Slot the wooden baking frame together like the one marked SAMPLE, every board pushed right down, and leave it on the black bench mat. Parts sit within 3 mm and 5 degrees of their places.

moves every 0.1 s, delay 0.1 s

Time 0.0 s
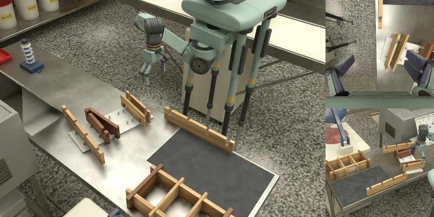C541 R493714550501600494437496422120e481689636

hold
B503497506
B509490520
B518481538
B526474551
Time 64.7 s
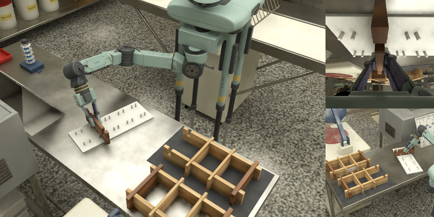C541 R427750513535582454580500560015e455725612

R500472499501499502500
R501458496505497505500
R502451494510495508500
R505454490514491511500
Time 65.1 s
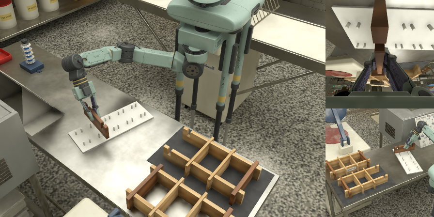C541 R427737512532585459578501563015e455718609

R508463489515489514500
R514472489515487515500
R519478491513485515500
R524483492512484515500
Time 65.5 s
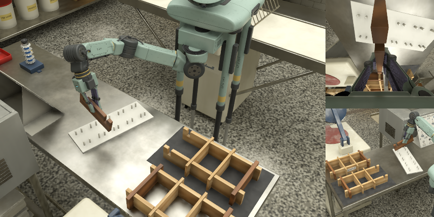C541 R431723507520596482567500575015e460700592

R526488493510483515500
R527491494509482515500
R526493496508482515500
R526495497507483515500
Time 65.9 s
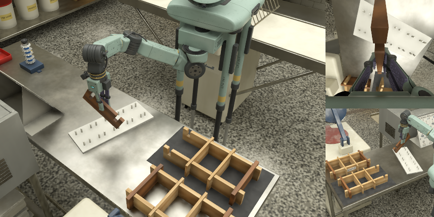C541 R443718504498600500543501590015e465689586

R526496498506482516500
R524498500505483516500
R525499501504483516500
R527500501503483517500e505489508
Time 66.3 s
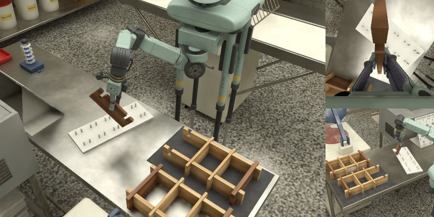C541 R452717504476597505522501598015e468684587

R528503501502484518500e500497505
R531506501501484519500e498502502
R533508502501486518500e501499502
R537511503500487519500e500501497
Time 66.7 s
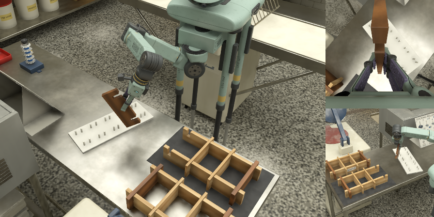C541 R464719504451587499499501600015e469682590

R541514503498487520500e499503490
R541518503497488520500e503499486
R540520503497490519500e509492482
R534522503497492516500
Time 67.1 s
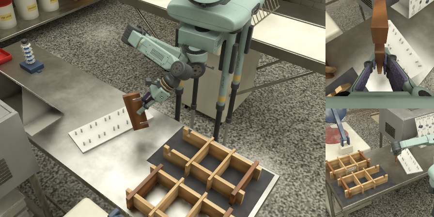C541 R481725505429569486481500598015e469682587

R525522502497494511500
R513516501498496505500
R505508501
hold
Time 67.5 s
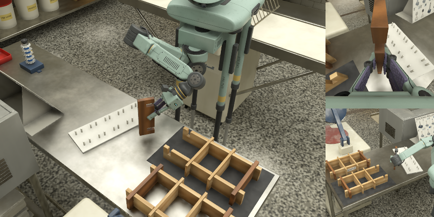C541 R490733506421557477473501596015e473680579

hold
hold
R500506500
R500512500
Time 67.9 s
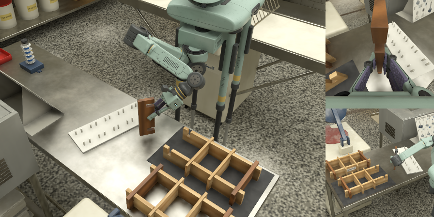C541 R490733506422558477473501596015e473680580

R500513500
R500511500
R500507500
R500505500
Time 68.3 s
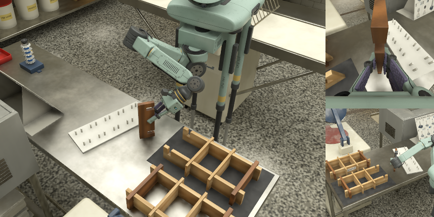C541 R490738506421558477473500596015e472681578

hold
hold
R500502500501500500514
R500501500
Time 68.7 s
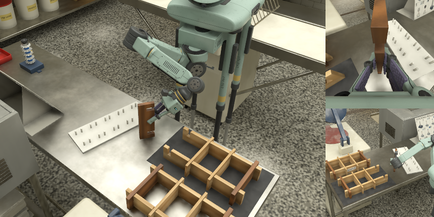C541 R490739506421557478473500596016e472682577

R500499500
R500498500
hold
R500498500500500499500
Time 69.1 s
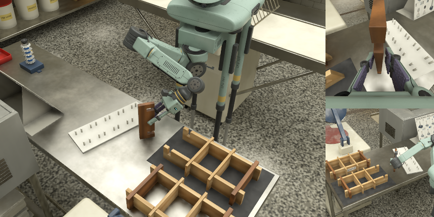C541 R490739506421557478473500596029e472681577

R501492500501500496500
R502485501502500492500
R501483500504500486500
R498485500506500481500
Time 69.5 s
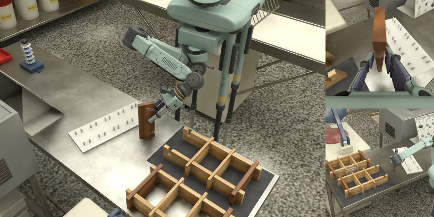C541 R490735506426564479473500596029e471681580

R495488499507500478500
R495491498507500477500
R495493498507500476500
R494495498507500476500
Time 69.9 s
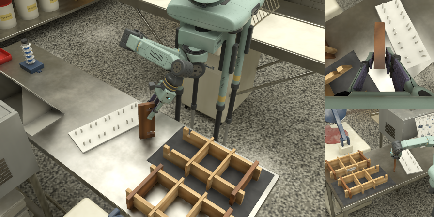C541 R489730506450586486473500596029e466687586

R494496498507500476500
R494497498507500476500
R494498499507500477500e495511500
R494499499507500476500e497507500
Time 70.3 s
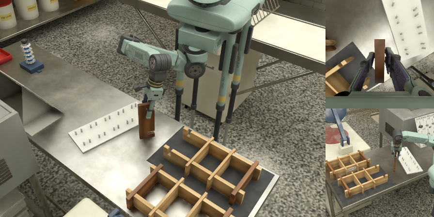C541 R486728505483598495473500596029e462695586

R495500498507500477500e497508499
R495502498507500476500e498507496
R494503498507500476500e497511493
R494503499507500476500e498510492
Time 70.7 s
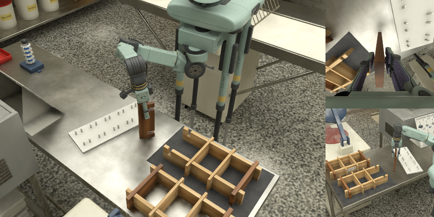C541 R484728504517598505473500596029e461699586

R494504498507500476500e498511490
R494505498507500477500e499509489
R495508498507500477500e499512488
R495512499507500476500e499514489
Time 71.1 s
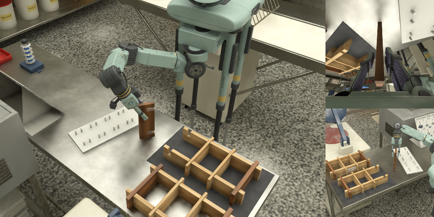C541 R482730504550586514473500596029e460703582

R496519499507500476500e497522488
R497525499507500478500e497525489
R500533499505500483500
R501534500503500489500
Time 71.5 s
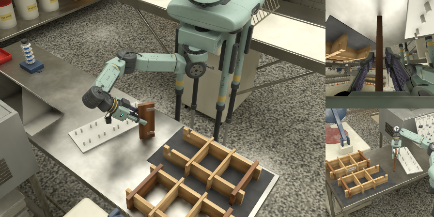C541 R480739503575563521473500596029e459711577

R502524501
R501511501
hold
hold
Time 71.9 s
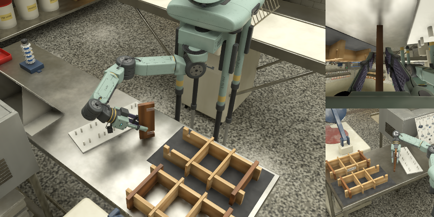C541 R481747503579558522473500596029e458719576

hold
R500500500500500500471
hold
hold
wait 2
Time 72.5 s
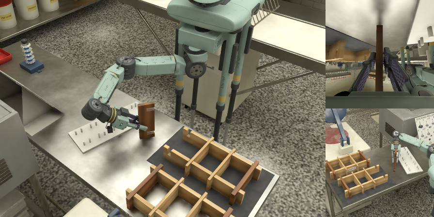C541 R481747503579558522473500596015e458719576

hold
hold
hold
R501494500500499502500
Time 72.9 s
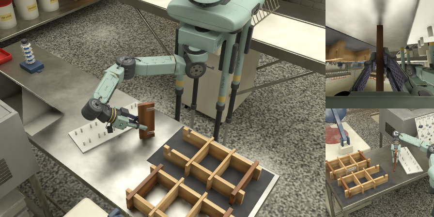C541 R481747503579558522473500596015e458719576

R503482500499498505500
R507470500497497510500
R511464501494495515500
R513466500493493519500
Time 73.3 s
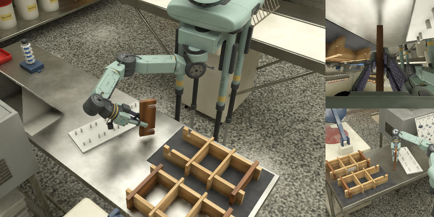C541 R483739503572566523470500595015e460709577

R515470499492492520500
R516475496492491520500
R517478494491491520500
R518481491490491520500
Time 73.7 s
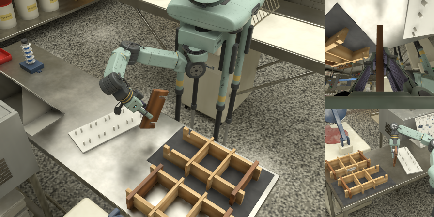C541 R488728503550584522460500592015e463697577

R519484489489491519500
R519487487488491519500e510484496
R520489486488491519500e507491494
R520491486488491518500e505497491
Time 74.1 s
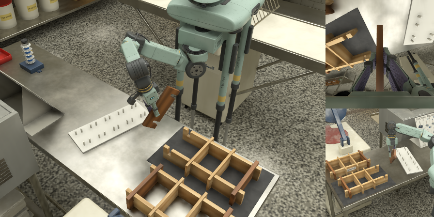C541 R496721498521597513448500585015e469687576

R521492484487491518500e506495493
R521494484486491517500e506496492
R521495483485491517500e505499490
R521499482485491517500e503504487
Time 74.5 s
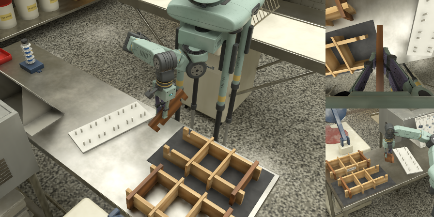C541 R505718491491599493436500577015e472685572

R521503481484492516500e501508485
R521507482484492515500e501506489
R520512483484491514500e499512487
R517519486486492512500e497516487
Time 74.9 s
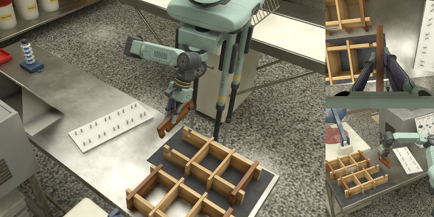C541 R512719484473592472429500570015e472687568

R512525490490495508500e496515490
R508523494494497505500
R503513498
R501505500
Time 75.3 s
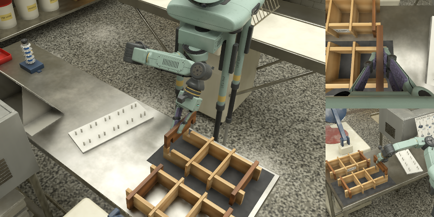C541 R518729479463582456423500563015e471692563

hold
hold
hold
R499505500
R499510500
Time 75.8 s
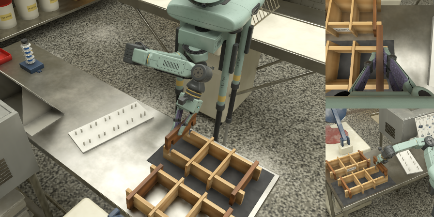C541 R518730479464582456423500563015e471692563

R500513500
R500513500
R500514500
R500515500
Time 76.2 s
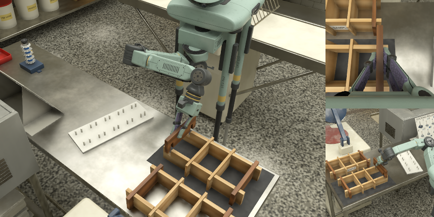C541 R518735479464582456423500564015e470695563

R500516500
R500515500
R500513501
R500512501
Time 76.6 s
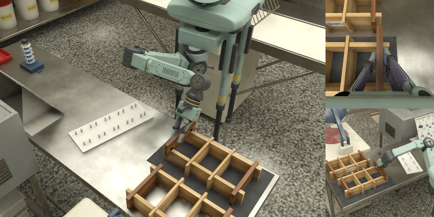C541 R518741479464582456423500564015e470697562

R500513500
R500515500
R501515500
R501513500
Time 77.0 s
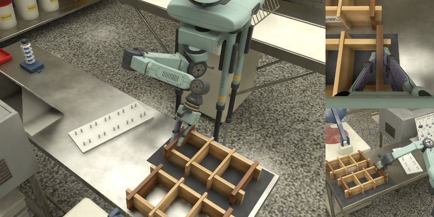C541 R518747479464582456423500564015e469699562

R500513500
R500511500
R500506500
hold
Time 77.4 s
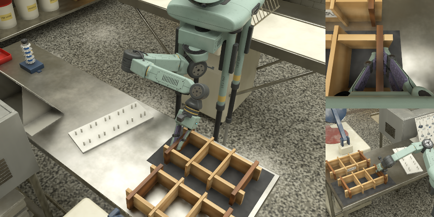C541 R518752479463582455423500563015e468701561

hold
R500502500500500500533
R500501500
R500500500
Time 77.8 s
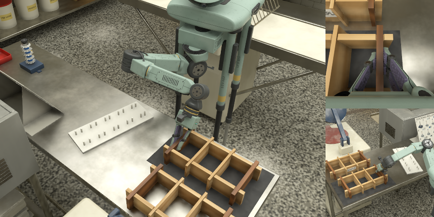C541 R518752479463582456423500563017e468701561

hold
hold
R500497500
R500488500
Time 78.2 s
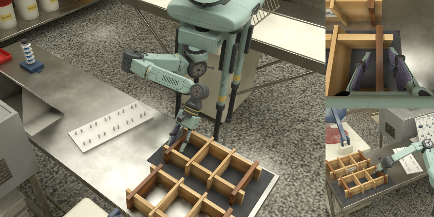C541 R518752479464582455423500563048e468701561

R500476501
R500459501
R500447502502500499500
R502446507506500496500e507483504
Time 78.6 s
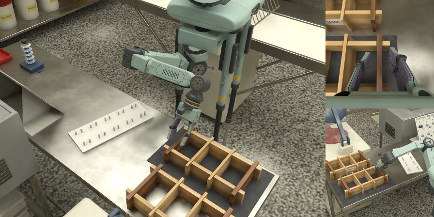C541 R518739480464582456423500563048e469697563

R503451512509500493500e506487502
R503463512509500493500
R502475509507500494500
R501489505504500497500
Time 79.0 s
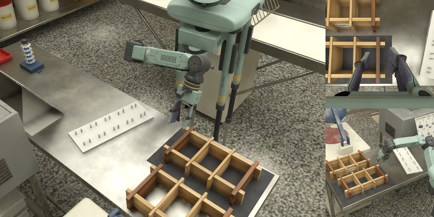C541 R519720484472590466422500563048e472690564

R500496501502500499500
R500500500
hold
hold
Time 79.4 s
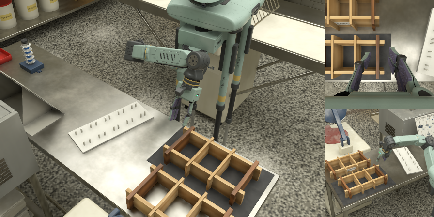C541 R519719485473591467422500563048e472690564

hold
hold
hold
hold
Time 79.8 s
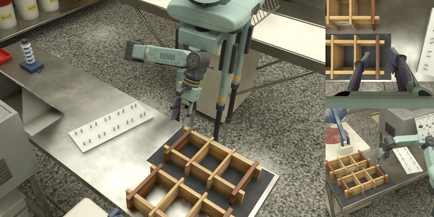C541 R519719485473591467422500563048e472690564

hold
hold
hold
hold
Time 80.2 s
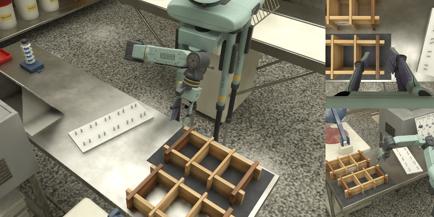C541 R519719485473591467422500563048e472690564

done
